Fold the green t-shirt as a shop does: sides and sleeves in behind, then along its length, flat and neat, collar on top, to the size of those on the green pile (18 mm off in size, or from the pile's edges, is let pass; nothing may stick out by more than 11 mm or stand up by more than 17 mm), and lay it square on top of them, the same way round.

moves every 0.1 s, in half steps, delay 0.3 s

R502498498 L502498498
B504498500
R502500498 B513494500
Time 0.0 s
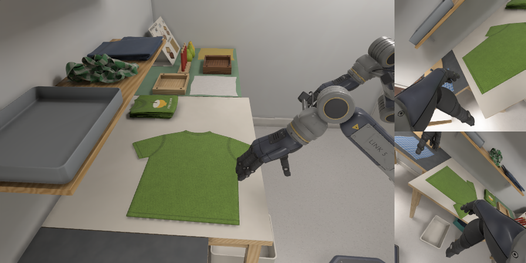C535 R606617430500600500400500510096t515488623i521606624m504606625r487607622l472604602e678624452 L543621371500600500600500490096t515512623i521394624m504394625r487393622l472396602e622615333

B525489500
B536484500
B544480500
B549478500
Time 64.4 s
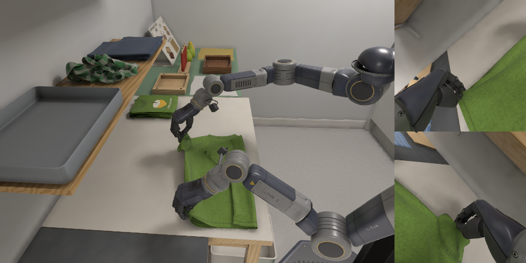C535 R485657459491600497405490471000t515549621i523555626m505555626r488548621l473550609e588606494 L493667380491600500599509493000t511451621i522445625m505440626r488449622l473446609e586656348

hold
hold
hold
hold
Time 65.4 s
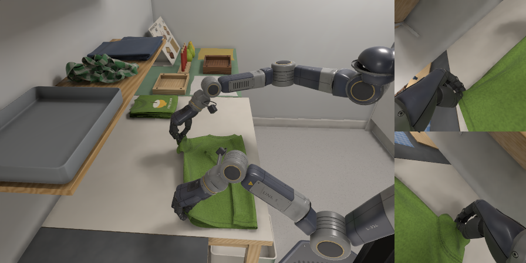C535 R484658459491600497405490470000t515549621i523555626m505555626r488548621l473550609e588606493 L492668380491600501599509493000t511451621i522445625m505440626r488449622l473446609e586656348

R522486498500512504500 L510496496500500506500
R524486496500512504500 L510498496
R524484496500512504500e518482514 L510496496502498504500
R524486498500512504500e516484512 L512496498502498504500
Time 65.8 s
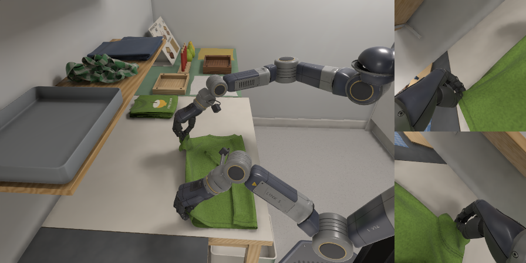C535 R487655459488599498403488478000t515549621i523555626m505555626r488548621l473550609e591603497 L494667380489599501599511493000t511451621i522445625m505440626r488449622l473446609e587657347

R524486498500512506500e516486512 L512496498500500506500
R524486498500512506500 L512498496500500508500
R524486496500512506500 L512498496500500508500
R524486496500514508500 L512496496502500506500
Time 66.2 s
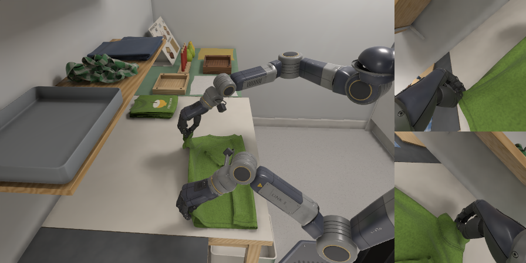C535 R492652459485599499402485486000t515549621i523555626m505555626r488548621l473550609e595600500 L496666379485599501599515494000t511451621i522445625m505440626r488449622l473446609e590658346

R526488496500514508500 L512496496502500506500
R526490496500514506500e518502510 L512498494500500508500
R526492496500514506500e512504506 L510498496500500508500
R524496496500514508500e510510504 L510500496500500508500
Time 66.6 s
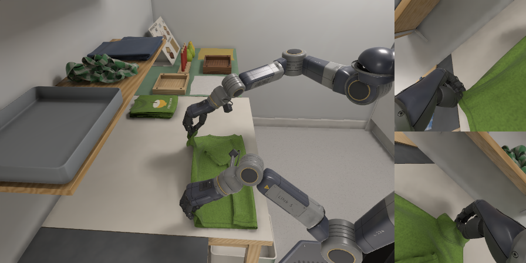C535 R497650459480598500402480496000t515549621i523555626m505555626r488548621l473550609e600599503 L498666379480598501598520494000t511451621i522445625m505440626r488449622l473446609e594661345

R524500498500514506500 L512500496500500506500
R524500498502514506500 L512500498502500506500
R524502496502514506500 L510498498502498506500
R522506496502514506500 L510500496500498506500
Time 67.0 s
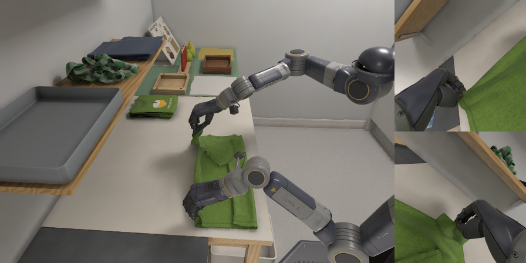C535 R502648459474597502404474506000t515549621i523555626m505555626r488548621l473550609e603600505 L500666378474597501596526494000t511451621i522445625m505440626r488449622l473446609e598663344

R522510496502514506500 L510500496500500506500
R524512496502514506500 L510502496500500506500
R524512496502514506500 L510502496500498506500
R522514496502514506500e500520496 L510502498500498506500
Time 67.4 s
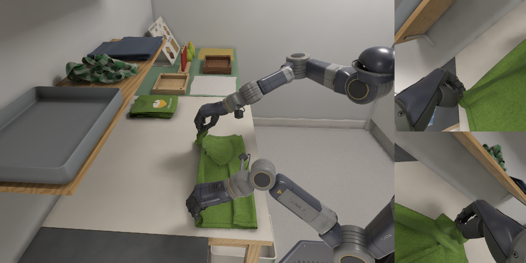C535 R506649459470595506406470516000t515549621i523555626m505555626r488548621l473550609e605604505 L501666378470595502595530495000t511451621i522445625m505440626r488449622l473446609e601664343

R520516496502512504500e500516498 L510502498502500506500
R516516496502510504500 L508502498502500506500
R514512496500508504500 L506504496
R510506496500506502500 L504500498500500502500
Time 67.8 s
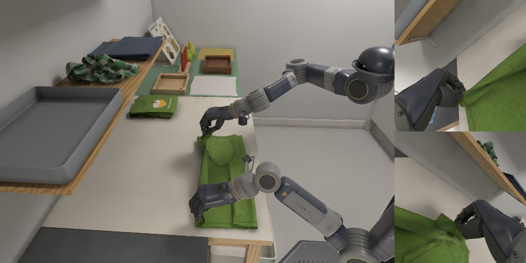C535 R511652459467594510410465526000t515549621i523555626m505555626r488548621l473550609e606610505 L503666378466594501594534496000t511451621i522445625m505440626r488449622l473446609e605666341

R506504498
hold
hold
hold
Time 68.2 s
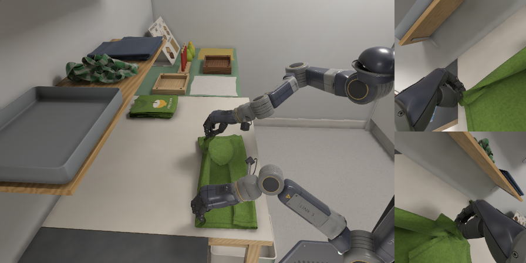C535 R514655458465593513412463531000t515549621i523555626m505555626r488548621l473550609e607613504 L504667378463593502593537496000t511451621i522445625m505440626r488449622l473446609e607667341

R502498498500500502500
hold
R500496498
R494494498500498498500 L500500498
R488494500500494496500 L498500498
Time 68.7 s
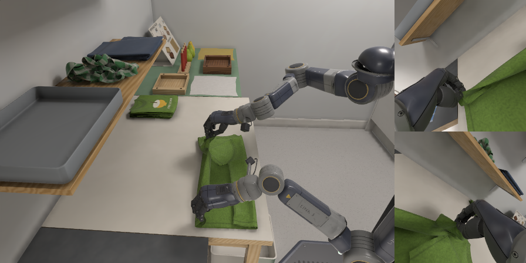C535 R514655458465593513413462531000t515549621i523555626m505555626r488548621l473550609e607614504 L504667378463593502593537496000t511451621i522445625m505440626r488449622l473446609e607667341

R484492500500490496500 L496498498500500498500
R480490500500488496500 L496498498500500496500
R476490502498488496500e492476502 L496498498
R476492502498486496500 L496500498500500496500
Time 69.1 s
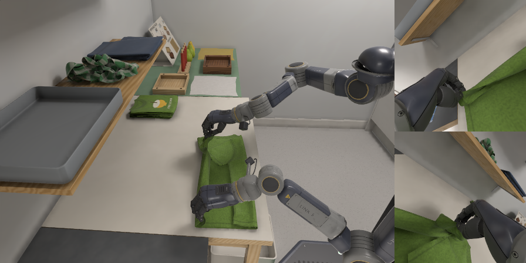C535 R512655458466593512411464528000t515549621i523555626m505555626r488548621l473550609e606613504 L504667378463593502593537496000t511451621i522445625m505440626r488449622l473446609e607667341

R476494502498486496500 L494500498
R476496500498486496500 L494498498500500498500
R476496500500486496500 L496498498500500496500
R478496500500488496500 L496498498
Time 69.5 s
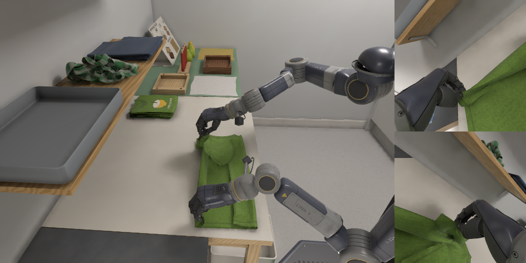C535 R506653459469595506407468519000t515549621i523555626m505555626r488548621l473550609e605607504 L502667378466594502594534496000t511451621i522445625m505440626r488449622l473446609e604666342

R478498502498488496500 L496498500500500498500
R476500502498488496500 L496498500500500498500
R476504502500490496500e478482490 L496500500500500496500
R474508502500490496500e478482490 L494500498
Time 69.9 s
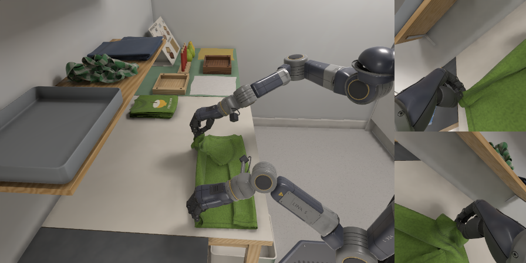C535 R500653459472596503405472510000t515549620i523555626m505555626r488548621l473550609e602604504 L501667378469595502595531496000t511451621i522445625m505440626r488449622l473446609e602665342

R474512502500490498500 L494500498500500498500
R476514502500492498500 L494500498500500498500
R478516502500492496500 L496500498500500498500
R482518500500490496500 L498502498500500498500
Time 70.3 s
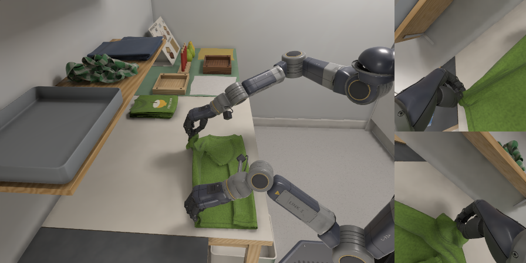C535 R495655460475597501403475503000t515550620i523555626m505556626r488548621l473550609e600601503 L500667378471596501595529496000t511451621i522445625m505440626r488449622l473446609e600664343

R486518500500490496500 L498502498500500496500
R492516500500494500500
R500514498 L500500498500500500500
R510518500500502506500 L504502498500500504500
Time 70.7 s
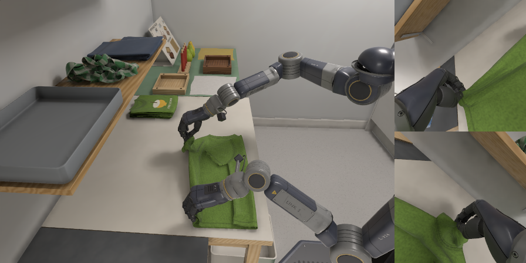C535 R490659460477597499403477496000t515550620i523555626m505556626r488548621l473550609e596601500 L499668378472596501596528496000t511451621i522445625m505440626r488449622l473446609e599664343

R518520500500506508500 L506502498
R526518498500510510500e522532508 L508502498500500506500
R528514498500510510500e526542506 L508502498500500506500
R528510498502510508500e526544504 L510502498500500504500
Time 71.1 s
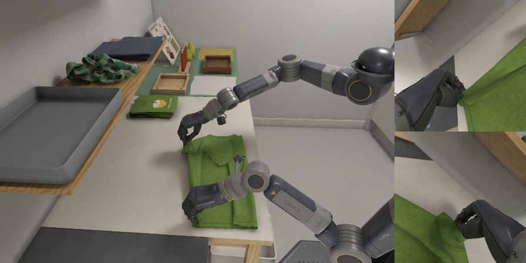C535 R490663461475597499403475496000t515550620i523555626m505556626r488548621l473550609e596604500 L499669378472596501596528496000t511451621i522445625m505440626r488449622l473446609e599664343

R528504498502512508500e524540502 L508502498500500504500
R528500498502512508500 L508502498502500504500
R526498496500512506500 L508500498502500504500
R528498496500514504500 L508498496500500504500
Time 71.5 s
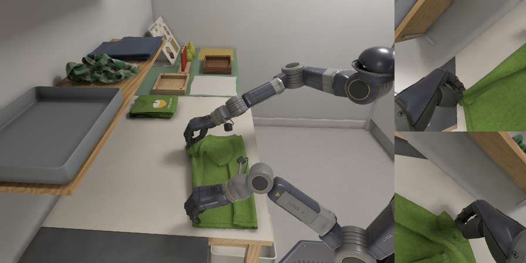C535 R496666461469595501405469503000t515550620i523555626m505556626r488548621l473550609e602612502 L500669378469595501595531496000t511451621i522445625m505440626r488449622l473446609e602665342

R528500496502514506500 L510500496500500504500
R528500496502512506500 L510500498500500504500
R528498496502512506500 L508500498500500504500
R530498496502514504500 L508500498500500504500
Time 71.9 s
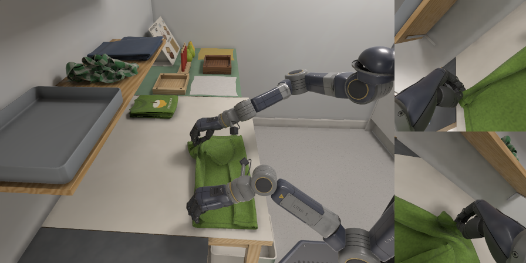C535 R501666461465593505407464513000t515550620i523555626m505556626r488548621l473550609e607620502 L501669378466594501594534496000t511451621i522445625m505440626r488449622l473446609e604666342

R530500496500514504500e514520496 L508500498500500504500
R528500496500512504500 L508500496500500504500
R528500496502512504500 L508500496502500504500
R528500496502512504500 L508500498502500504500
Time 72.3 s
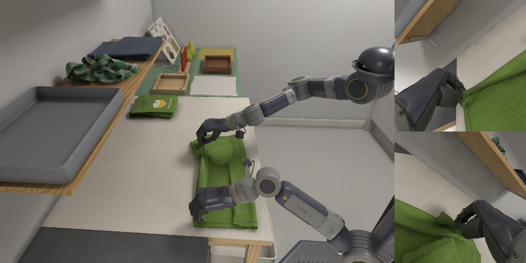C535 R507666460462592509411460521000t515550620i523555626m505556626r488548621l473550609e612627501 L503669378463593501593537496000t511451621i522445625m505440626r488449622l473446609e607667341

R526500496502512504500 L508500498500500504500
R526502496502512504500 L508502498500500504500
R528502494502510504500 L508502498500500504500
R528502496502510504500 L508500498500500504500
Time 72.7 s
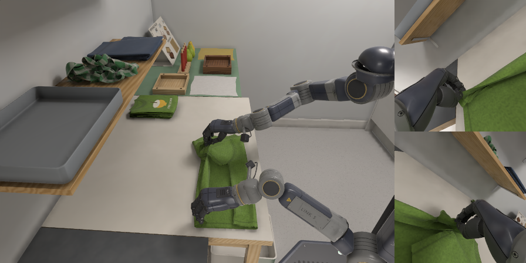C535 R513666460459590513414457529000t515550620i523555626m505556626r488548621l473550609e615631500 L504670378461592502592539496000t511451621i522445625m505440626r488449622l473446609e609667340

R528502496502512504500e504514492 L508500498500500504500
R526502496502512502500 L508500498500500504500
R522500496502510502500 L506500498
R518500496502508502500 L504500498502500502500
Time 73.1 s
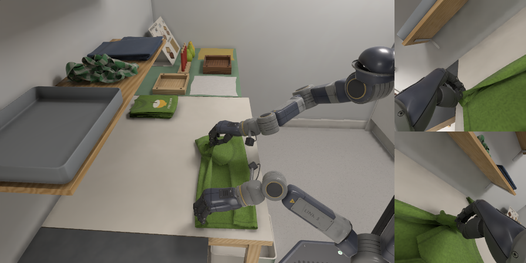C535 R519667460458589518418454535000t515550620i523555626m505556626r488548621l473550609e618636498 L505670378458591502591542496000t511451621i522445625m505440626r488449622l473446609e612668339

R514500496 L504500498
R508500498500502500500 L504500496500500502500
hold
hold
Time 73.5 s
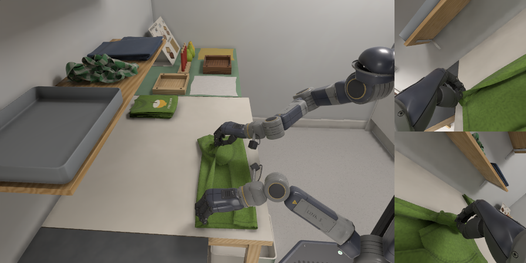C535 R523667459458588522422453540000t515550620i523555626m505556626r488548621l473550609e619639496 L506670378456590502590544496000t511451621i522445625m505440626r488449622l473446609e613669338

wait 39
R498494498 L500498498
R492490500500496498500 L498496500500500498500
R486486502498492496500 L496494500500500496500
R482482502498490496500 L494492500500500496500
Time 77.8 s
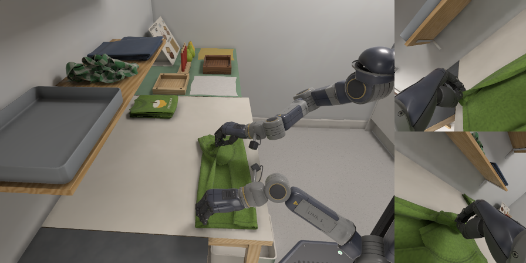C535 R523667459458588522422453541000t515550620i523555626m505556626r488548621l473550609e619639496 L506670377456590502590544496000t511451621i522445625m505440626r488449622l473446609e614669338

R476480502498490494500 L492492498500500496500
R474478502498488494500 L492492498500500494500
R472478502498486494500 L492492500500500494500
R472482504498486494500e480464512 L492492500500500494500
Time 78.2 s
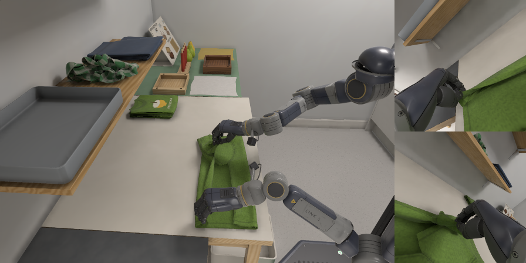C535 R520665460459589519419455537000t515550620i523555626m505556626r488548621l473550609e618637497 L505669378458591502591542496000t511451621i522445625m505440626r488449622l473446609e612668339

R472484502498488492500 L490492500500500494500
R472484502498488492500 L490494500500498494500
R472486502496486494500 L490496498500500494500
R470488502496486494500 L492496500500500494500
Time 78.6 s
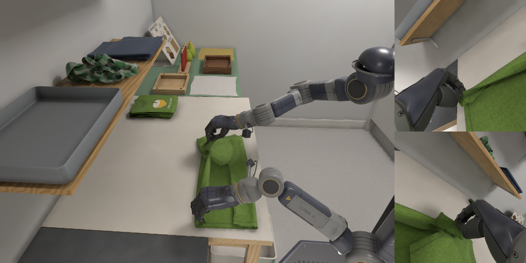C535 R514661460462592514413460530000t515550620i523555626m505556626r488548621l473550609e614630500 L503668378462592502592538496000t511451621i522445625m505440626r488449622l473446609e608667340

R470492502498486494500 L492496500500500494500
R472494502498486494500 L492498500500500494500
R470496502498486492500e478466504 L490498498500500494500
R470498502500486492500e472464500 L490498498500500492500
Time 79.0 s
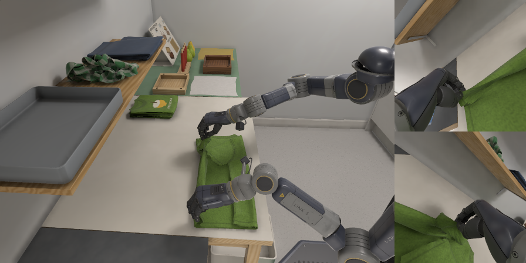C535 R507658461467594508409466522000t515550620i523555626m505556626r488548621l473550609e610624502 L501667378466594502594534496000t511451621i522445625m505440626r488449622l473446609e603665342

R468500502500486492500e474470498 L490498498500500492500
R468502502500486492500e472474494 L490500500500500492500
R468502502500486494500e472474492 L488500500498500492500
R468502502500486494500 L488502498498500494500
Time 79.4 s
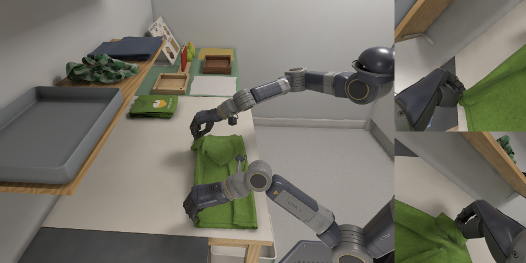C535 R500658461473596504405472511000t515550620i523555626m505556626r488548621l473550609e604615502 L498667378472596501596528496000t511451621i522445625m505440626r488449622l473446609e598663344

R468504500500486492500 L490502498500500494500
R468506500500486492500 L490502498500500492500
R468506502500486492500 L488502498500500492500
R470506502500486494500 L488504498500500492500
